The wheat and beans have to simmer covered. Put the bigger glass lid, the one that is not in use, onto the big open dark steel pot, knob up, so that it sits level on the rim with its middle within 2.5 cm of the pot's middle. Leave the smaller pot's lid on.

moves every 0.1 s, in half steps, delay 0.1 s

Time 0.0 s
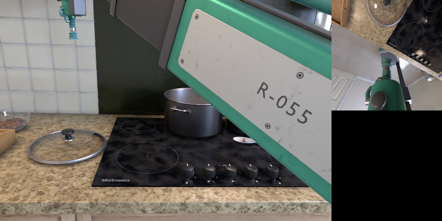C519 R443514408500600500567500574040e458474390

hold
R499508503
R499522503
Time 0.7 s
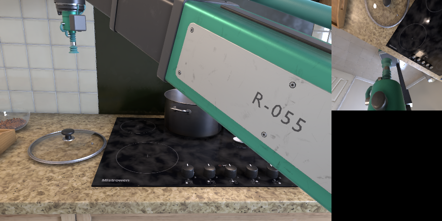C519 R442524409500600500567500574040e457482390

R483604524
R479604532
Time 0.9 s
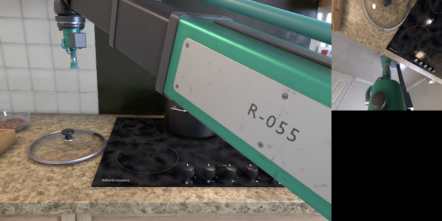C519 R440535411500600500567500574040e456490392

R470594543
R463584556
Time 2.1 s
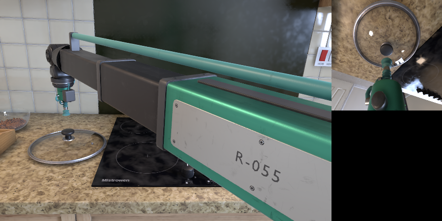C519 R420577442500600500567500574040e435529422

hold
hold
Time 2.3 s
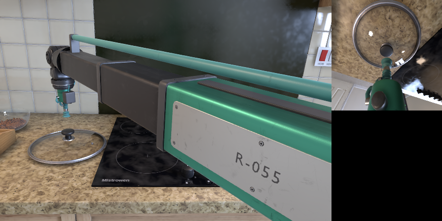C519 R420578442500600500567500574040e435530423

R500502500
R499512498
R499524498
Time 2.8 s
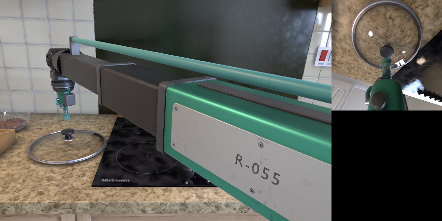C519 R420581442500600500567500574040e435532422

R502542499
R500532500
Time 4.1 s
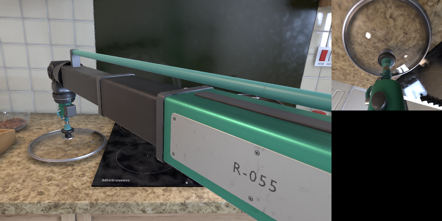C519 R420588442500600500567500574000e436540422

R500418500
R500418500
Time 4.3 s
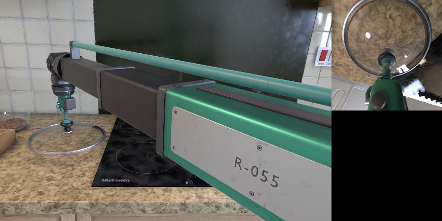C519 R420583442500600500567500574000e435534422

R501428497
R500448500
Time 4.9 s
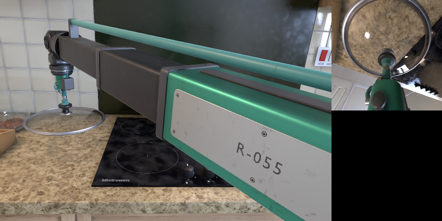C519 R420567442500600500567500574000e435520422

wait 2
R504482501
R511470503
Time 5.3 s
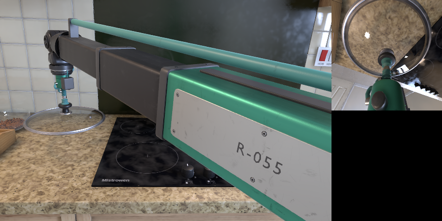C519 R420567442500600500567500574000e435520422

R529458512
R548456520
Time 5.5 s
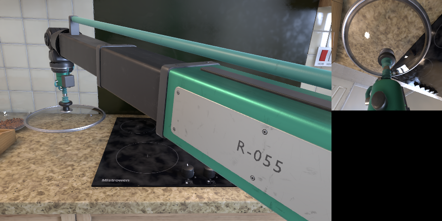C519 R421564442500600500567500574000e436518422

R571456532
R585462536
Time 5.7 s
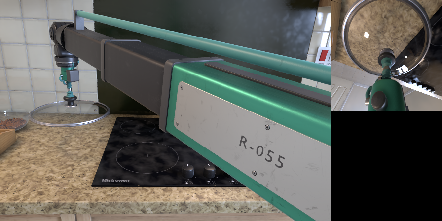C519 R425560444500600500567500574000e441514424

R592462540
R595462541
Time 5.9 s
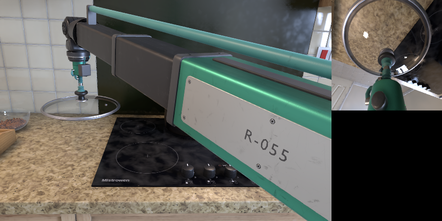C519 R434556448500600500567500574000e448511428

R596462543
R592462540
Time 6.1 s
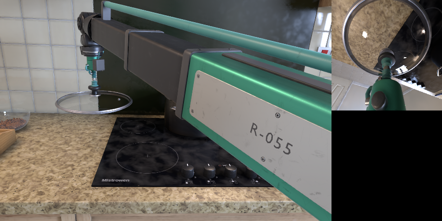C519 R445552452500600500567500574000e458507431

R590456541
R590454539
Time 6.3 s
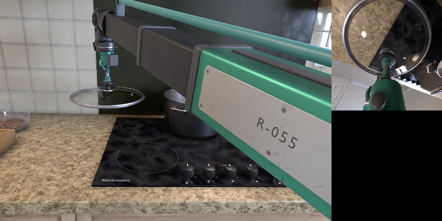C519 R454549457500600500567500574000e466504435

R590452541
R590450541
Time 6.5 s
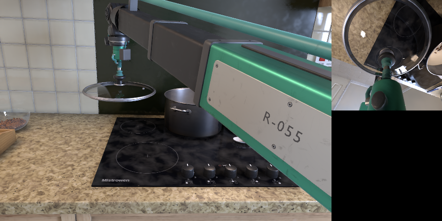C519 R464544461500600500567500574000e475500439

R590452539
R590456539
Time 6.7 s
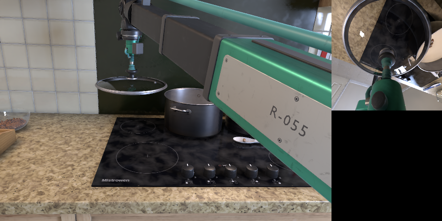C519 R471540464500600500567500574000e484496443

R592458540
R596462543
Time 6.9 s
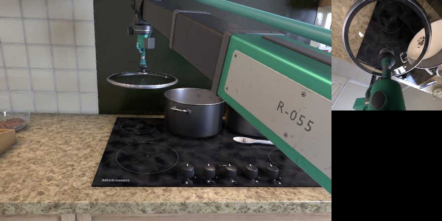C519 R483535469500600500567500574000e492492446

R597472543
R597478543
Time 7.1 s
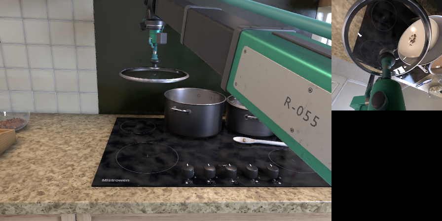C519 R493531474500600500567500574000e501488451

R597486543
R597496543
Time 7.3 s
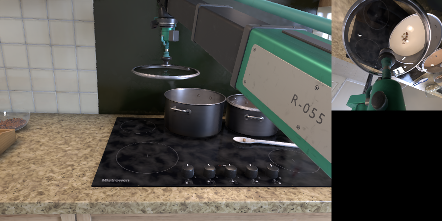C519 R504529478500600500567500574000e510487455

R596510543
R588522539
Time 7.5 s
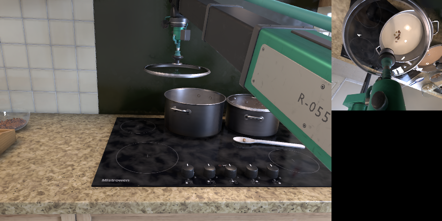C519 R514529483500600500567500574000e519486459

R568532531
R551536522
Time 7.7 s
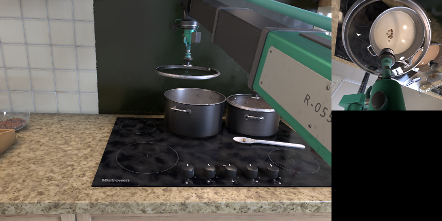C519 R523531487500600500567500574000e527489463

R526528511
R512518505
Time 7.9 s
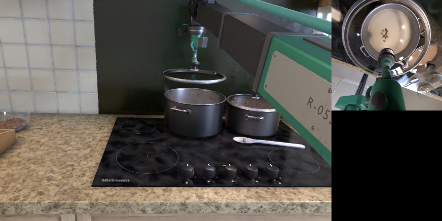C519 R529536490500600500567500574000e533492465

R504508501
R502504499
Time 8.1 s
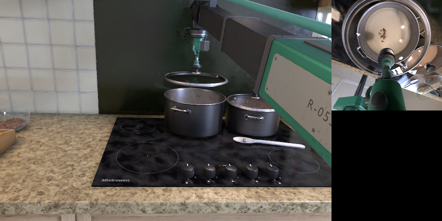C519 R531538490500600500567500574000e534495466

hold
hold
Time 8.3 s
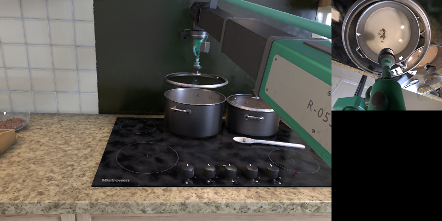C519 R531539490500600500567500574000e534495466

hold
hold
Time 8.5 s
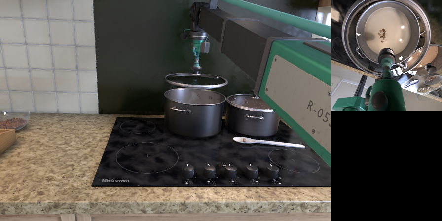C519 R531539490500600500567500574000e534496466

hold
hold
R499494498
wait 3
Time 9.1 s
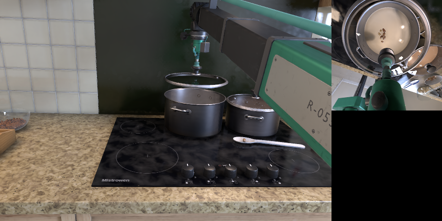C519 R531539490500600500567500574000e534495466

R503508501
R503520503
R504536505
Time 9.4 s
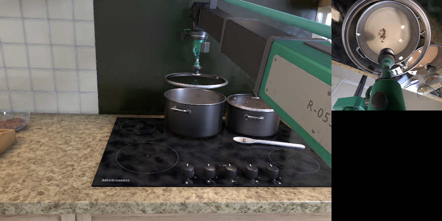C519 R531540490500600500567500574000e534496466

R502544506
R501542502
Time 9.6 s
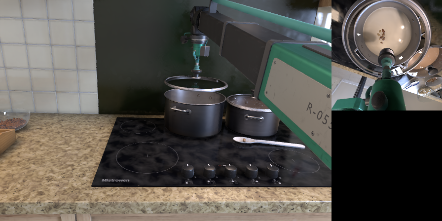C519 R531544491500600500567500574000e534500466

R500536500
R500524500
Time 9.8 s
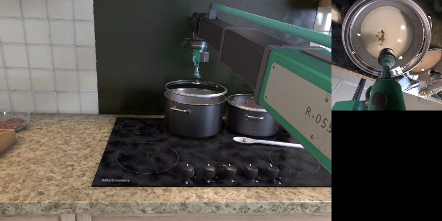C519 R531549491500600500567500574000e534504467

R500518500
R500512500
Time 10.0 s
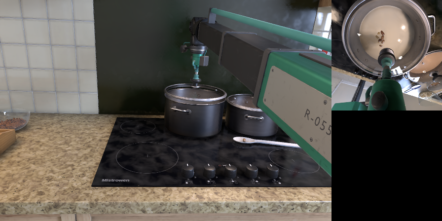C519 R531552491500600500567500574000e534507467

R499510498
R499506498
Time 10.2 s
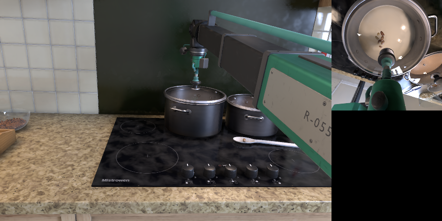C519 R531554492500600500567500574000e534509467

hold
R500500500
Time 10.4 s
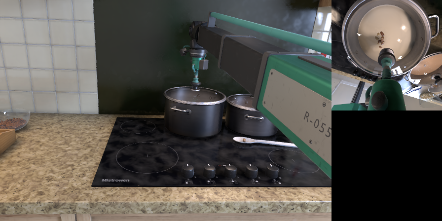C519 R531555491500600500567500574000e534510467

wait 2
R500504500500500500530
hold
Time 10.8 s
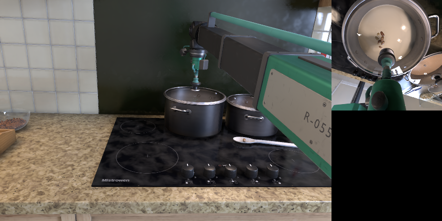C519 R531555491500600500567500574000e534510467

hold
hold
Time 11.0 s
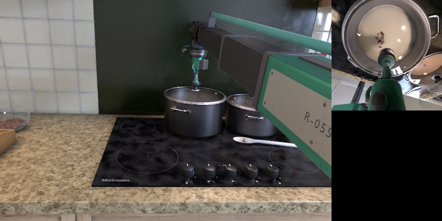C519 R531555491500600500567500574040e534510467

hold
hold
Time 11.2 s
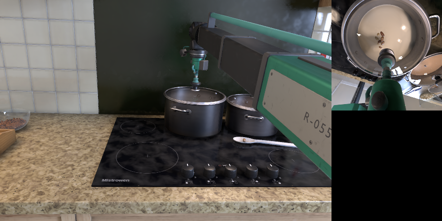C519 R531556491500600500567500574040e534510467

R500494500
R500482500
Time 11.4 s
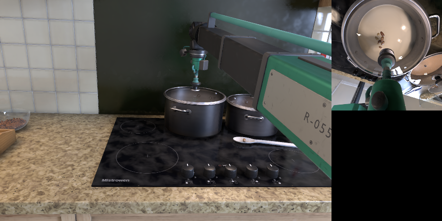C519 R531556491500600500567500574040e534510467

R500464500
R500448500
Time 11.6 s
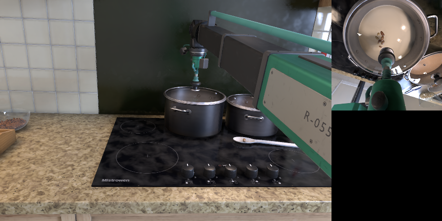C519 R531554491500600500567500574040e534509467

R502432493
R503418482
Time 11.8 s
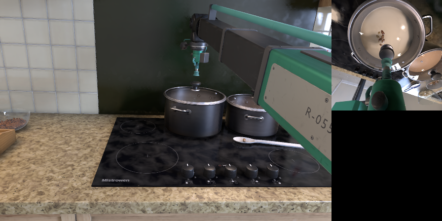C519 R531547491500600500567500574040e534504467

R507416462
R508430441
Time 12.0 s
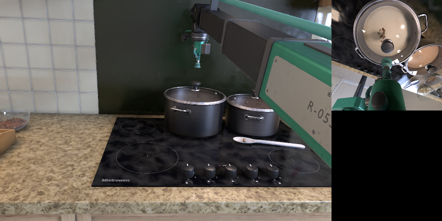C519 R532538489500600500567500574040e535497465

R512452431
R511472436
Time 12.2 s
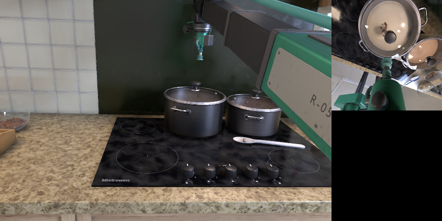C519 R533531482500600500567500574040e536490460

R509486449
R504492467
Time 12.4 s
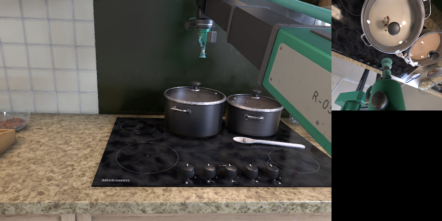C519 R534529476500600500567500574040e537487453

R503496482
R501498491
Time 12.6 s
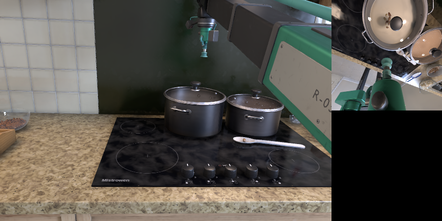C519 R534528473500600500567500574040e537486449

R501500496
R499500498
